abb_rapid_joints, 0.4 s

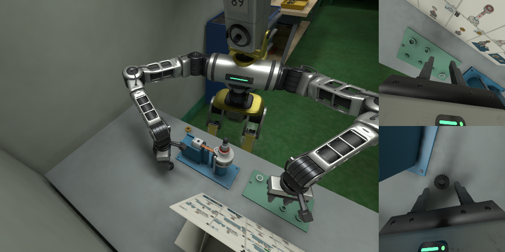R joints 96 47 -109 101 -88 75 -59, 449 -214 56, 0 0 -100, 92 39 0, 60. L joints 110 44 -116 90 -75 79 51, 490 241 132, 0 0 -100, 16 -99 0, 39. Torso joints 348. Base. Camera 786 74 764, -60 -29 -75, -38 92 -5
T_ROB_R: MoveAbsJ [96.5,46.8,-109.4,101.1,-88.3,74.5,-59.3], vmax, fine, tool0;
T_ROB_R: g_MoveTo 60.4;
T_ROB_L: MoveAbsJ [110.4,43.7,-116.2,90.4,-75.1,78.8,50.9], vmax, fine, tool0;
T_ROB_L: g_MoveTo 38.6;
Set_torso [348.0];
Set_base [0.0,0.0,0.0];

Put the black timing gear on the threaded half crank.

T_ROB_R: MoveAbsJ [94.7,45.1,-113.1,99.6,-89.9,69.7,-58.9], vmax, fine, tool0;
T_ROB_L: MoveAbsJ [111.3,43.3,-117.5,90.3,-74.4,78.1,50.7], vmax, fine, tool0;
Set_base [-0.1,0.0,0.0];
